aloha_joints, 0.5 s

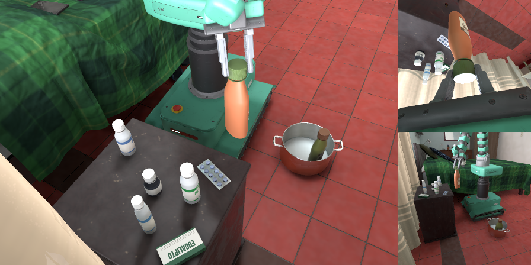R joints -36 5 -1 32 9 2 -7, 461 310 747, 40 28 -87, -58 81 0, 39. Torso joints 80. Camera 931 497 1140, -55 -35 -76, -45 89 -8
[-0.624, 0.092, -0.016, 0.561, 0.155, 0.037, -0.129, 0.35, 0.080]

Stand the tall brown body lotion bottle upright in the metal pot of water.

[-0.846, 0.117, 0.014, 0.601, 0.135, -0.042, -0.147, 0.32, 0.080]
